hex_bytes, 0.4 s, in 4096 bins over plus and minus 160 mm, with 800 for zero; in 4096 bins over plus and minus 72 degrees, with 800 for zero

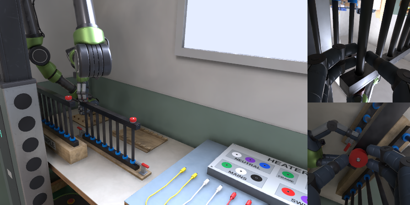R -337 369 1069, 0 100 -1, 0 -1 -100, 24, tips 0 -22 144, 12 20 146, -12 18 146. L -340 444 1075, 2 0 -100, 100 0 2, 8, tips 0 16 145, 12 -9 146, -12 -8 146. Base. Camera 619, 1 34 94, 100 -3 0

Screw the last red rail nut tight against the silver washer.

7FE7F77FF8038007BBCFA80080C8038008008008008008007FF7FC802800800800FFF800800800800800800800800800800800800
